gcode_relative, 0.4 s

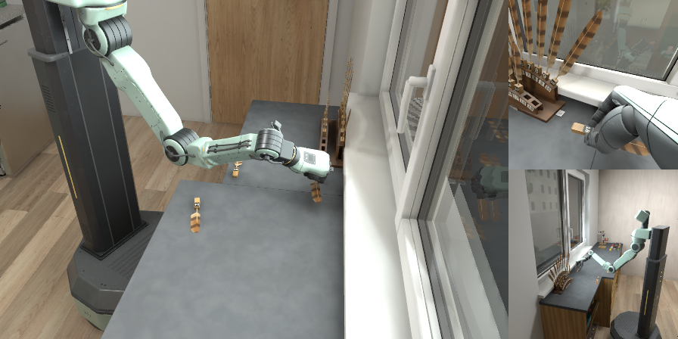R 724 199 822, -16 46 -87, 88 47 9, 2, tips 19 42 149, 21 71 150, 8 54 76, -13 51 67. Base. Camera 1212 -869 1643, -46 68 -57, 83 56 1

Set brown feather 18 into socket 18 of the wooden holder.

G91 G1 X-31.2 Y50.6 Z27.4 A-8.9 B-28.5 C16.3 S0.0
